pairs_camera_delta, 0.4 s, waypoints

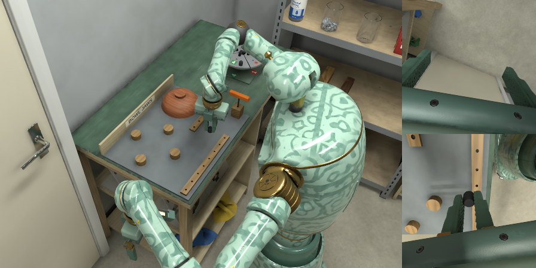R 34 -23 1416, -3 68 73, 94 26 -20, 17. L -167 293 1098, -1 68 73, -32 69 -65, 110. Base. Camera 1178, 2 -68 -74

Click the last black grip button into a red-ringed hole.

R: position x=+64 y=-116 z=+70 rotation rx=+0.4 ry=+0.3 rz=-0.3 grip=-17 | L: position x=+0 y=+0 z=+0 rotation rx=-0.1 ry=+0.0 rz=+0.0 | base forward=+0 left=+0 turn_left=+0.0
